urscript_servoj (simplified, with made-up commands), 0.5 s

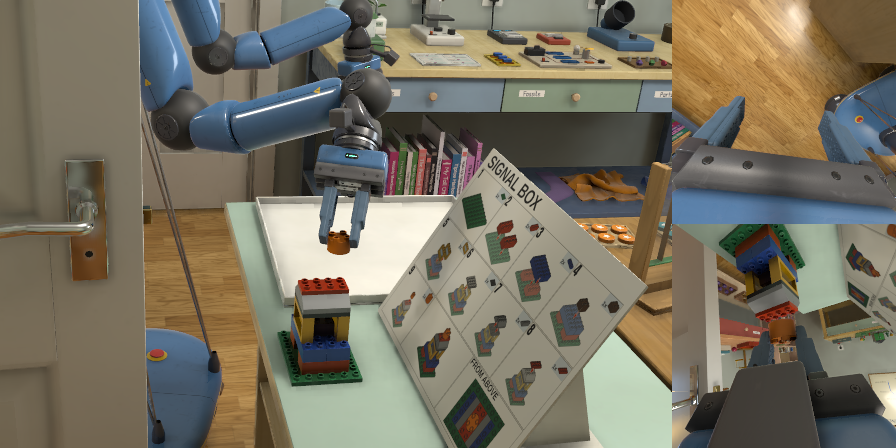R joints 20 18 95 -47 -98 -115, 482 -535 170, -11 -73 -68, 99 -15 0, 31. L joints 17 13 99 2 -104 120, 521 342 81, 14 0 -99, -68 -73 -10, 94. Torso joints 657. Base. Camera 470 -1627 673, 0 91 -41, 100 3 7
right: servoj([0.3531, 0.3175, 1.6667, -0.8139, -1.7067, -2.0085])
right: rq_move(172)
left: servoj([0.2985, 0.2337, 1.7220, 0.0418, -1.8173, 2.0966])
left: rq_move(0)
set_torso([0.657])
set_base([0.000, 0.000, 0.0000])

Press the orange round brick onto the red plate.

right: servoj([0.4474, 0.3747, 1.5221, -0.8242, -1.6811, -1.9173])
right: rq_move(254)
set_base([0.000, 0.000, -0.0001])
